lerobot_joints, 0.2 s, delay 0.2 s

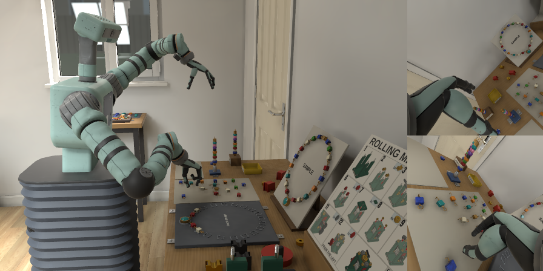R joints 42 42 -56 125 53 -98 88, 407 -81 47, 0 0 -100, 94 33 0, 13, tips 12 21 104, 12 57 105, 6 36 62. L joints 119 70 -78 116 118 -100 105, 457 134 392, 0 0 -100, -100 0 0, 81, tips 13 10 103, 18 -89 104, 3 -90 105. Torso joints 268. Base. Camera 352 -1386 567, 7 97 -24, 100 -8 -1
{"right_j1.pos": 41.7, "right_j2.pos": 41.8, "right_j3.pos": -55.7, "right_j4.pos": 125.4, "right_j5.pos": 52.7, "right_j6.pos": -98.1, "right_j7.pos": 87.8, "right_grip.pos": 16, "right_thumb_x.pos": 12.5, "right_thumb_y.pos": 21.4, "right_thumb_z.pos": 104.5, "right_index_x.pos": 12.4, "right_index_y.pos": 57.4, "right_index_z.pos": 105.0, "right_middle_x.pos": 5.7, "right_middle_y.pos": 36.3, "right_middle_z.pos": 62.1, "left_j1.pos": 119.2, "left_j2.pos": 69.7, "left_j3.pos": -78.1, "left_j4.pos": 116.3, "left_j5.pos": 118.4, "left_j6.pos": -99.7, "left_j7.pos": 105.0, "left_grip.pos": 100, "left_thumb_x.pos": 12.7, "left_thumb_y.pos": 10.3, "left_thumb_z.pos": 103.3, "left_index_x.pos": 17.8, "left_index_y.pos": -89.0, "left_index_z.pos": 104.3, "left_middle_x.pos": 3.4, "left_middle_y.pos": -89.5, "left_middle_z.pos": 105.2, "t1.pos": 268.4, "forward.pos": 0.0, "left.pos": 0.0, "turn_left.pos": 0.0}

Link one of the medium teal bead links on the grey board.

{"right_j1.pos": 46.1, "right_j2.pos": 21.3, "right_j3.pos": -61.1, "right_j4.pos": 113.4, "right_j5.pos": 49.1, "right_j6.pos": -111.8, "right_j7.pos": 101.9, "right_grip.pos": 17, "right_thumb_x.pos": 12.6, "right_thumb_y.pos": 21.2, "right_thumb_z.pos": 104.5, "right_index_x.pos": 12.2, "right_index_y.pos": 57.5, "right_index_z.pos": 105.0, "right_middle_x.pos": 5.6, "right_middle_y.pos": 36.8, "right_middle_z.pos": 61.8, "left_j1.pos": 119.1, "left_j2.pos": 69.7, "left_j3.pos": -78.1, "left_j4.pos": 116.4, "left_j5.pos": 118.4, "left_j6.pos": -99.6, "left_j7.pos": 105.1, "left_grip.pos": 100, "left_thumb_x.pos": 12.7, "left_thumb_y.pos": 10.3, "left_thumb_z.pos": 103.3, "left_index_x.pos": 17.8, "left_index_y.pos": -89.0, "left_index_z.pos": 104.3, "left_middle_x.pos": 3.4, "left_middle_y.pos": -89.5, "left_middle_z.pos": 105.2, "t1.pos": 268.8, "forward.pos": 0.0, "left.pos": 0.0, "turn_left.pos": 0.0}
